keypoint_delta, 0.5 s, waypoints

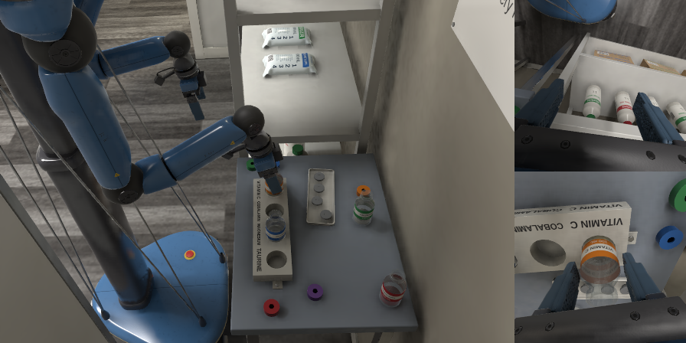R 8 890 803, 25 97 3, -13 0 99, 59. L -220 869 1108, 15 99 1, -4 0 100, 94. Base. Camera 962, -3 73 68, 100 4 0

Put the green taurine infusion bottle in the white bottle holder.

R500474500 L500500500 B500500500
